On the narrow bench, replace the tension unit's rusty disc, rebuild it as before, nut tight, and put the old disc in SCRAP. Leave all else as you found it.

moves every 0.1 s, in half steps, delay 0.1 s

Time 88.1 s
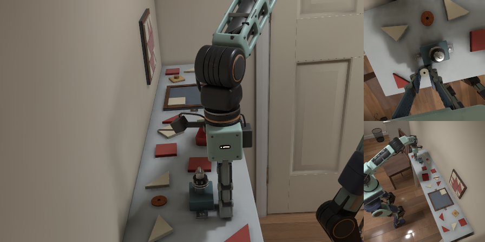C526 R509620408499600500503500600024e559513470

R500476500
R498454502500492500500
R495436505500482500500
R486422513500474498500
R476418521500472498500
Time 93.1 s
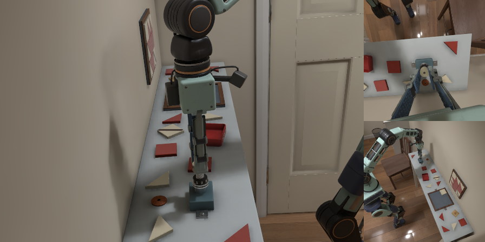C526 R498601419499600500505500400024e570500460

R495504505500606500500
R495504505502606500500
R495504505502606502500
R495504507502604502500e507498484
R495504507500606502500
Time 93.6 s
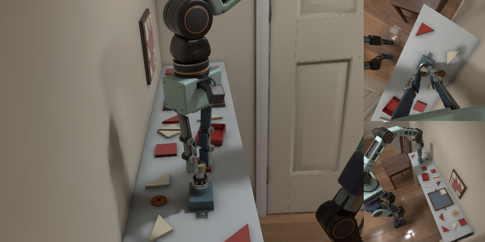C526 R498600418500600500419500441024e572500453

R497504507500606500500
R497504505502606500500
R497504505502604500500
R497504505502598500510
R497504505502562500500
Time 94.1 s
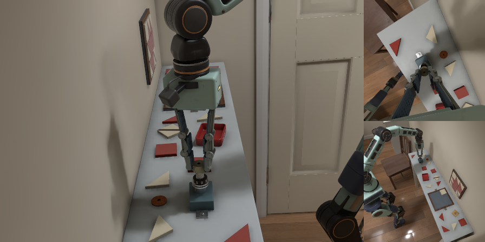C526 R498601418500600499406500535023e575499448

hold
hold
R500500498500492500500
R500500498500454500500
R500500500500412500500
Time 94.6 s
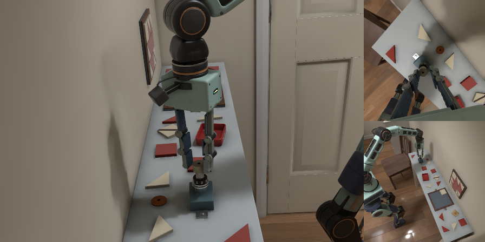C526 R497601419500600500411500546033e575500446

R500498500500392500500
R500498500500388500500
R500500500500388500500
R500500500500390500500
R500500500498390500500
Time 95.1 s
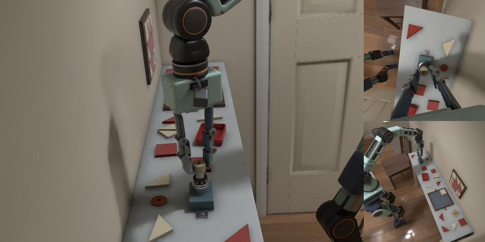C526 R497601419500600501414500450033e573500451

R500500500498390500500
R500500500500390500500
R502500498500390500500e487504529
R502500500500392500500
R500500502500392500500
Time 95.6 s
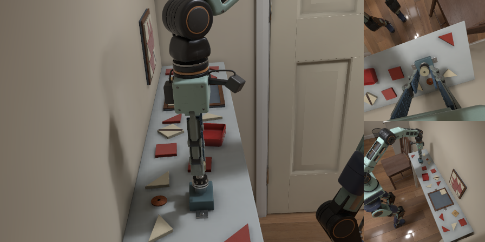C526 R497601419499600500499500400033e570500458

R500500498500388500500
R500500498500388500500
R500500500500390500500
R500500500500390502500
R500500500500388502500
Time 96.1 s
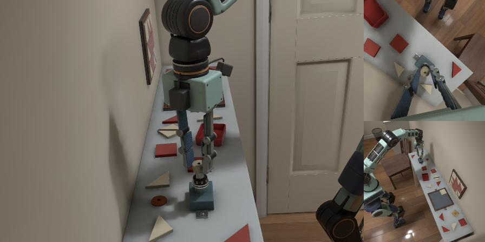C526 R497601419499600500586501448033e567502464

R502500500500390500500
R500500500500390500500
R498500498500390500500e487516527
R500500498500390500500
R500500500500390500500
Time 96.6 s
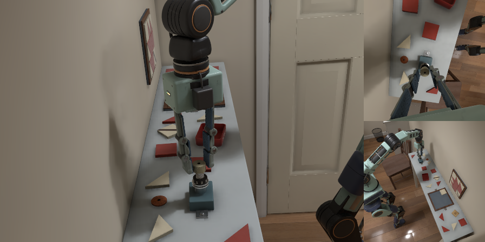C526 R497601419499600500588501548033e564504470

R500498500500390500500
R500500500500390500500
R500500500500390502500
R500500500500390502500
R500500500500390500500
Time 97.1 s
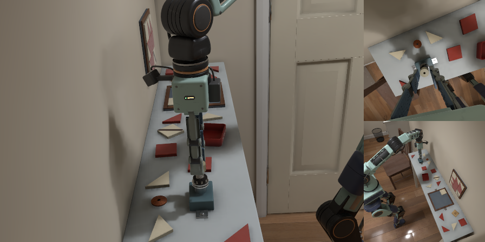C526 R497601419499600500503500600033e561508475

R500500500500398500500e489520518
R500500500500436500500
R500500500500476500500
hold
R500500500500502500467
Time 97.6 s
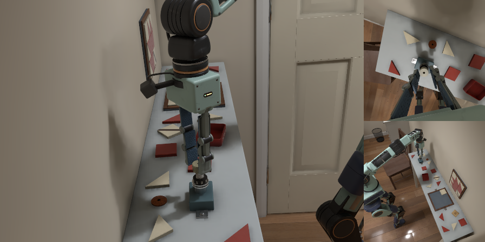C526 R497601419500600500446500584033e559512479

R500500500
hold
hold
hold
hold
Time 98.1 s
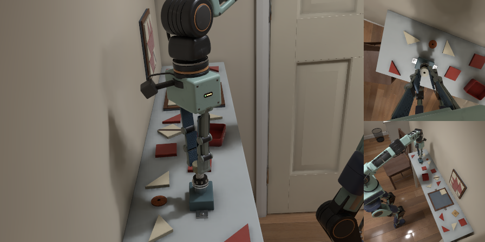C526 R498601419500600500447500585024e559512478

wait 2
R498500500500546500500
R500500502500592500500
R500500500500608500500
R500502500500610500500
R500502500500610500500
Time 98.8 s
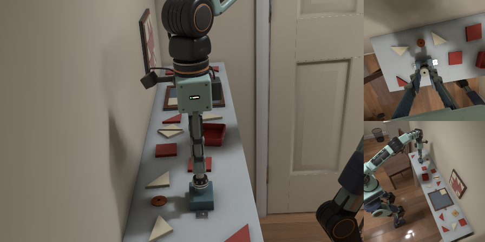C526 R498601419499600500508500600024e561509476

R500502500500610498500
R500502500500610498500e508490488
R500502500500610500500
R500502500500610500500
R498502500500610500500
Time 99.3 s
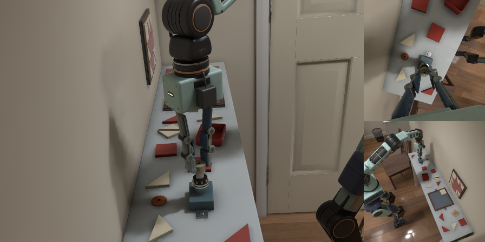C526 R498601419499600500590501544024e563505472

R498502500500610500500
R498502500500612500500
R498504500500610500500
R496504501500610500500
R496504501500610498500
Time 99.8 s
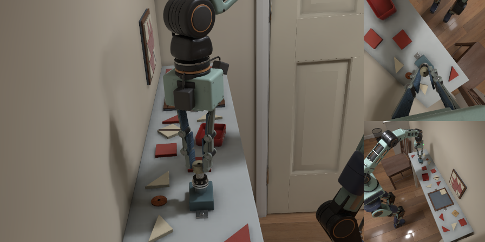C526 R498601419499600500584501445024e567501465

R496504501500610498500e507500482
R496504503500610500500
R496504503500610500500
R495504503500610500500
R495504503502610500500
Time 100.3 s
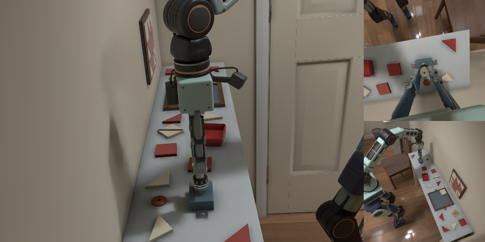C526 R498601418500600500496500400024e570500459

R495504505502610500500
R495504505502610502500
R495504507502610502500
R495504507502610500500
R495504507502610500500e507502482
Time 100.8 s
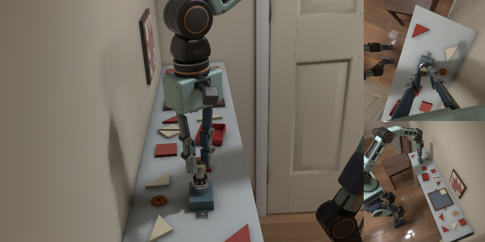C526 R498601418500600499412500453024e573499452

R495504507502610502500
R497504507502610502500
R498504509502604500510
R498504509502564500508
hold
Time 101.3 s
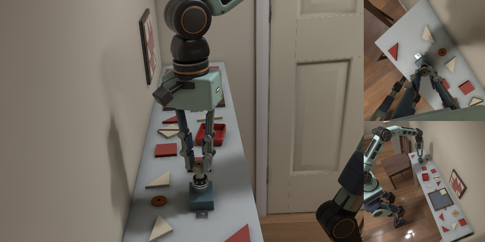C526 R498601419500600499411500546028e575500447

hold
R500502498502492500500
R500502498500454500500
R500500500500412500500
R500498502500394502500
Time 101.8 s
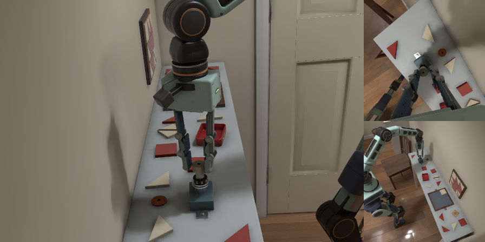C526 R497601419500600500404500528033e575500447

R502500498500390500500
R502500498500390500500
R500500500500390500500
R500498500500388500500
R500500500500390500500
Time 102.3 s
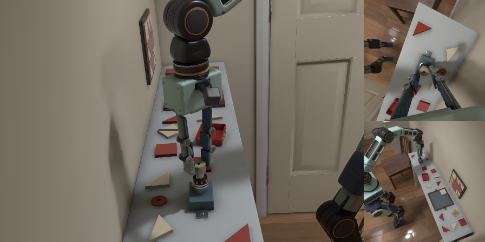C526 R498601419499600500427500432032e572499453

R500500500500390500500e486504531
R500500500500390500500
R500500500500390500500
R502500498500388500500
R500500498500390500500
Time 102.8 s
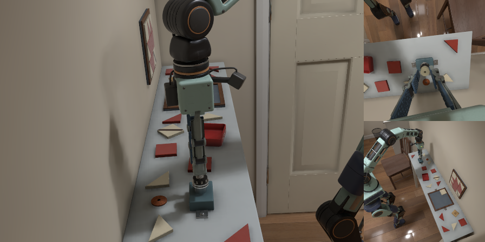C526 R497601419499600500522500402032e569500460

R500500500500390500500
R500500500500390500500
R500500500500390500500
R500500500500390500500
R500500500500390500500
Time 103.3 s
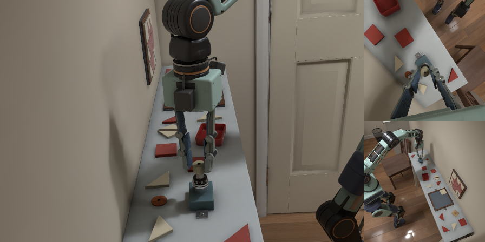C526 R497601419499600500595501469033e566502466

R500500500500390502500
R500500500500390502500
R502500498500390500500
R500500498500388500500e485520526
R500500498500388500500
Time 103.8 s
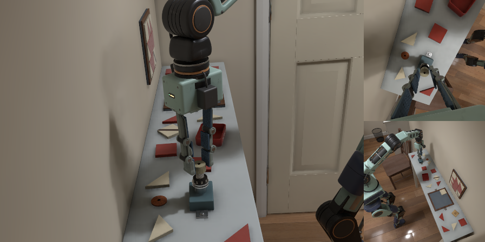C526 R498601419499600500575501567032e564505471

R500500502500390500500
R500500500500390502500
R500500500500392502500
R500500500500390500500
R500500498500398500500
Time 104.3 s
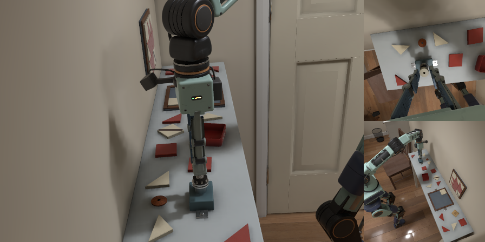C526 R498601419499600500480500598033e561509477

R500500500500436500500
hold
hold
R500500498500500500467
hold
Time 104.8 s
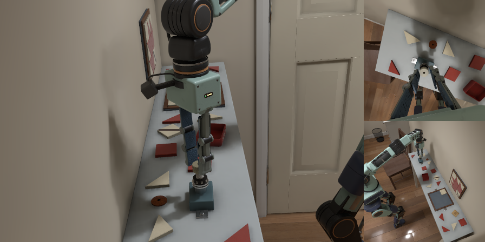C526 R497601419500600500445500583033e559512478

hold
hold
hold
hold
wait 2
R500500502500544500500
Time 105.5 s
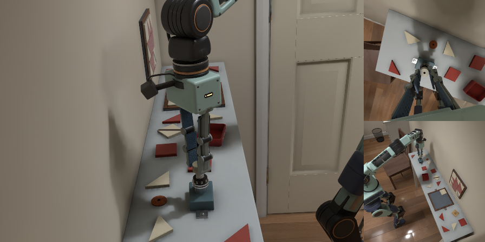C526 R498601419500600500445500583025e559512478

R500500502500586500500e505490495
R500500502500602500500
R500502502500604498500
R500502500500602498500
R500502500500604500500
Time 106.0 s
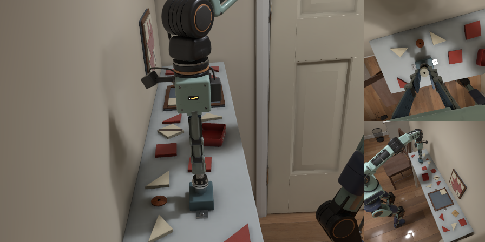C526 R497601419499600500512500599025e561509476

R500502500500604500500
R500502500500602500500
R500502500500602500500
R500502500500602500500
R500502500500604500500
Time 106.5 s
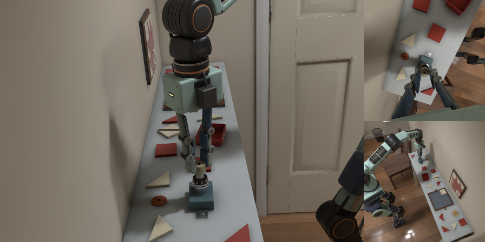C526 R498601419499600500588501547025e564504471

R498502498500604498500e505496485
R498502498500602498500
R498504500500602500500
R496504501500602500500
R496504501500604500500
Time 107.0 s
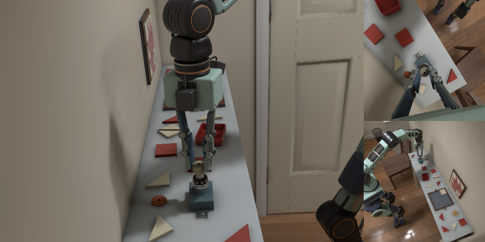C526 R498601419499600500588501453025e567502466

R496504501500604500500
R496504501500604500500
R495504503500604500500
R495504503500604500500
R495504503500602500500
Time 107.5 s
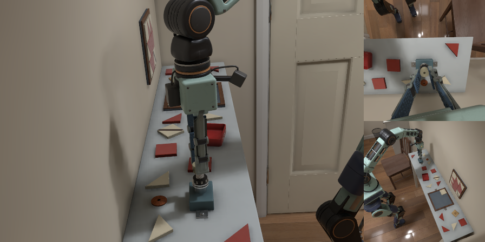C526 R498601419499600500511500401025e570500459

R495504505500604500500e507500484
R495504505502602500500
R495504505502604500500
R495504507502604500500
R495504507502602500500
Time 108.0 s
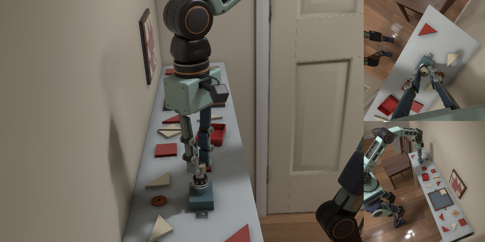C526 R498601418500600499424499435025e572500454

R496504509502602500500
R496504509502604500500
R496504509504604499500
R496504509504594499510
R498504509502560500508
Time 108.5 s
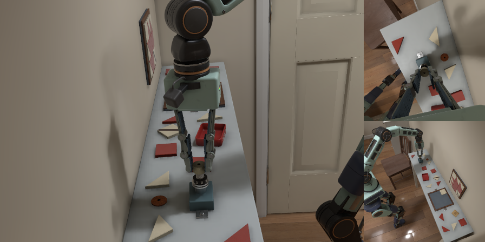C526 R498601418499600499403500526025e575500448

R499504506502522500500
hold
R500502500502492500500
R500500500500454500500
R500500500500412500500e489496525
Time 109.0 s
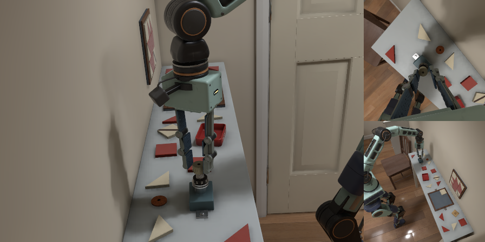C526 R497601419500600500413500549033e576500446

R500500500500392500500
R500500500500390500500
R500500498500388500500
R500500500500390500500
R500500500500390500500
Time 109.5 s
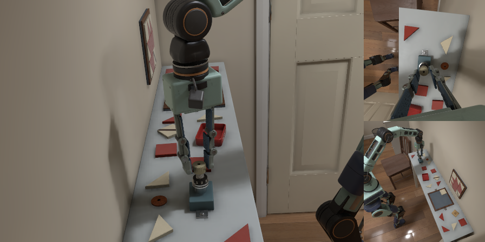C526 R497601419499600500409500458033e573500452

R502500500500390500500
R502500500500388500500
R500500500500390500500
R500500498500390500500
R500500498500388500500
